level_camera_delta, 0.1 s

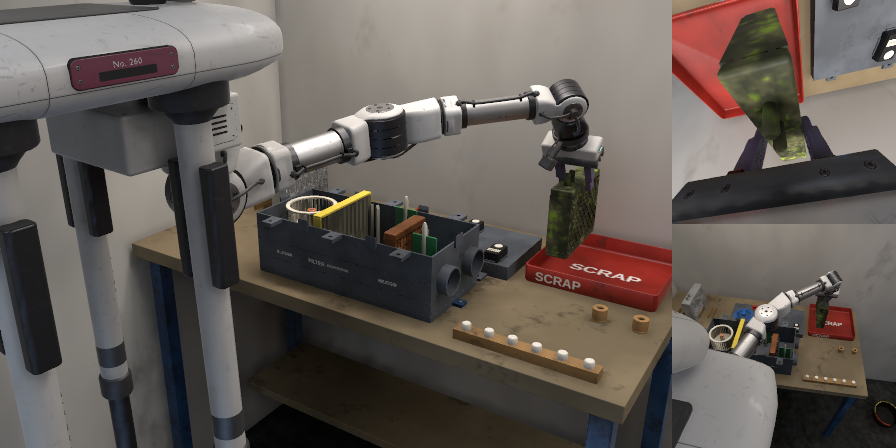R 498 481 1436, 29 87 40, -82 0 58, 46. Base. Camera 670, -1 37 93, 100 2 0

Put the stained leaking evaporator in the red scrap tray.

R502502501501500500490 B500500500
